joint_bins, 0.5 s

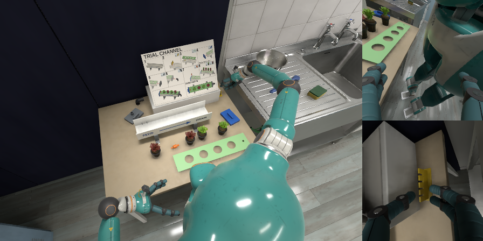R joints 22 90 -33 55 -42 55 -99, 439 -673 71, 54 24 -81, -46 -72 -52, 25, tips 0 -22 145, 12 20 147, -12 20 147. L joints 22 44 -15 126 -67 91 -132, 219 96 138, -48 -75 -45, -88 38 29, 126, tips 0 75 145, 12 -74 147, -12 -74 147. Torso joints 480. Base. Camera 46 187 933, 40 -43 -81, -75 -66 -2

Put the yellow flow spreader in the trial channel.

144 114 122 115 115 130 129 52 128 128 128 128 128 128 128 128 128 128 128 128 128 128 128 128 255 128 128 128 128 128 128 128 128 128 128 128 128 128
